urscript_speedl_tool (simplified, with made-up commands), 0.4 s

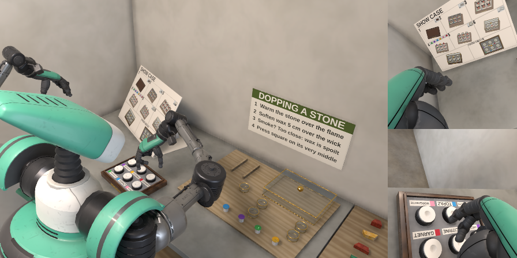R -158 835 1058, 0 100 0, -100 0 -9, 52, tips 15 7 126, 21 89 127, 5 59 114, -10 40 66, -21 40 59. L -511 607 1165, 0 100 0, -59 0 -81, 96, tips 15 12 123, 21 -106 124, 4 -106 125, -13 -107 122, -28 -104 102. Base. Camera 932, 1 53 85, 100 -1 0

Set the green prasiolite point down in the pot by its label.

right: speedl(in_tool([0.000, 0.000, 0.000, 0.00, 0.00, 0.00]), a=5)
right: rq_move(69)
right: set_thumb([0.000, -0.023, -0.007])
right: set_index([-0.009, 0.022, -0.009])
right: set_middle([0.004, -0.020, -0.057])
right: set_ring([0.000, 0.000, 0.000])
right: set_little([0.000, 0.000, 0.000])
left: speedl(in_tool([0.000, 0.000, 0.000, 0.00, 0.00, 0.00]), a=5)
left: rq_move(0)
left: set_thumb([0.000, 0.000, 0.000])
left: set_index([0.000, 0.000, 0.000])
left: set_middle([0.000, 0.000, 0.000])
left: set_ring([0.000, 0.000, 0.000])
left: set_little([0.000, 0.000, 0.000])
set_base([0.000, 0.000, 0.000])
